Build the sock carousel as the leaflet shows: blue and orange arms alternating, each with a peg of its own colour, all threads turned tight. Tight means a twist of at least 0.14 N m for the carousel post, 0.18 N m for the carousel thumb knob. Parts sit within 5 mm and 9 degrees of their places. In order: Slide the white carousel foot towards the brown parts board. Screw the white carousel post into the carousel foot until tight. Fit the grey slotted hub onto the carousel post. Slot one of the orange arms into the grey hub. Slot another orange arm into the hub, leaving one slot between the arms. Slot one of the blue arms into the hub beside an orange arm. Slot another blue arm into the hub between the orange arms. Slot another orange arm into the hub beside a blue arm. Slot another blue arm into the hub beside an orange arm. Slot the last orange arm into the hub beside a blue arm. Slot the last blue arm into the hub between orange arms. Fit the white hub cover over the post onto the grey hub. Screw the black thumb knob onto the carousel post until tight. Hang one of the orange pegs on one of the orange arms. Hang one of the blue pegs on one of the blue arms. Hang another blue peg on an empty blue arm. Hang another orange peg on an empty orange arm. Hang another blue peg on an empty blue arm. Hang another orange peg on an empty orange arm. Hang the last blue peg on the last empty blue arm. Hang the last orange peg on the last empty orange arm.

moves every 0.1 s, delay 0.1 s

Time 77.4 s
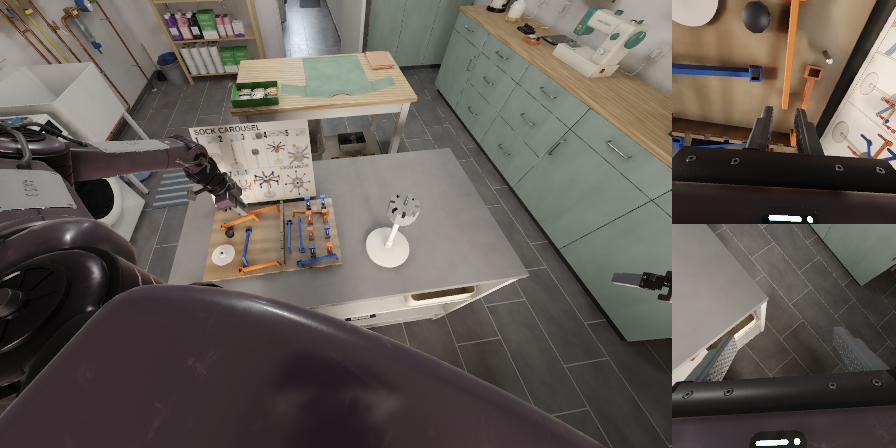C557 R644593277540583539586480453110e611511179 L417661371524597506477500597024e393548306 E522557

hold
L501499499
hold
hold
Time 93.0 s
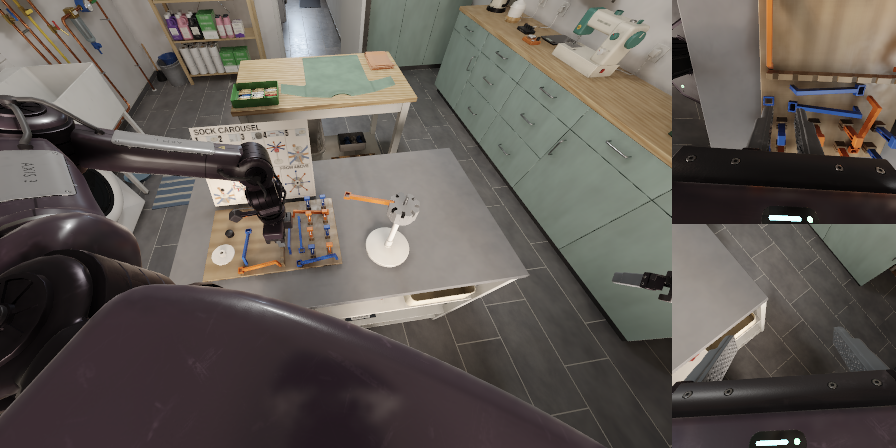C557 R644593277540583539586480453110e611511179 L456649331499600500489500599024e396543309 E522557

L474526484500497499500e485511480
L482517490
L491508495
L497503497
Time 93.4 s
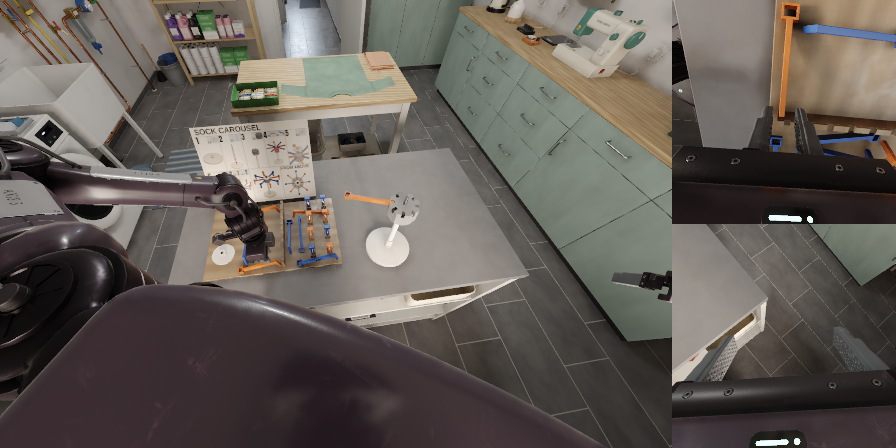C557 R644593277540583539586480453110e612512180 L444661324501600500485500599024e388548300 E522557

hold
hold
hold
hold
hold
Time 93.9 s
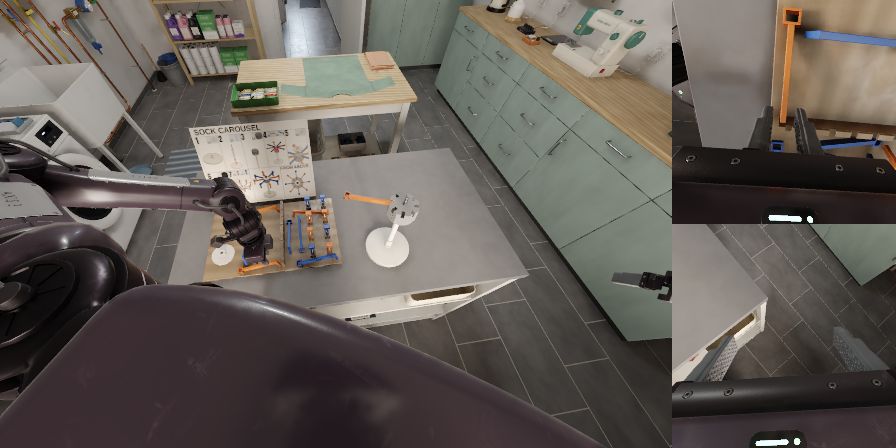C557 R644593277540583539586480453110e611512179 L443662324501600500485500599024e387548300 E522557

L501499499
hold
hold
hold
L499507500
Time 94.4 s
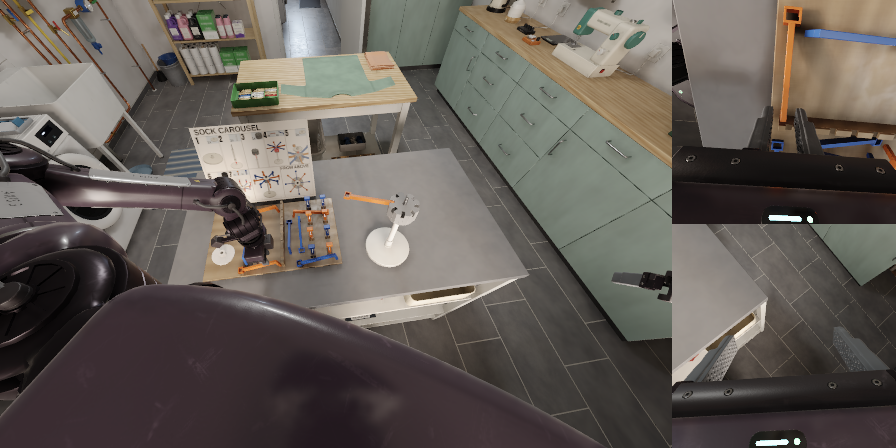C557 R644593277540583539586480453110e611512179 L444662324501600500485500599024e388548300 E522557

L499516500
L499521500
L499521499
L499516499
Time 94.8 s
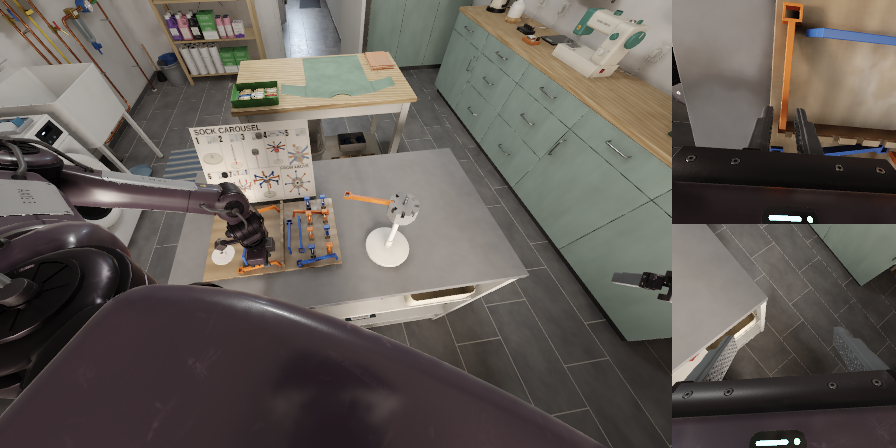C557 R644593277540583539586480453110e611512179 L443669324500600500485500599024e391551304 E522557

L500509499e504507503
L500503499
L499501498
hold
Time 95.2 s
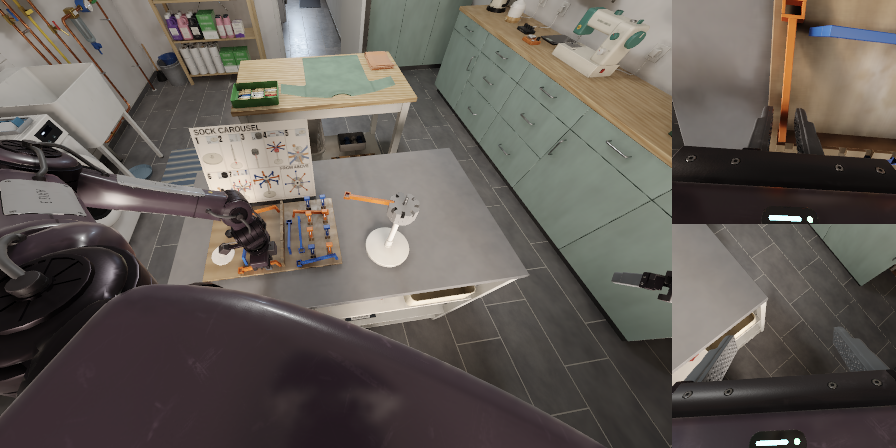C557 R644593277540583539586480453110e611511179 L443673324500600500485500599024e391552304 E522557

L499499499500500500476
L500500500
hold
hold
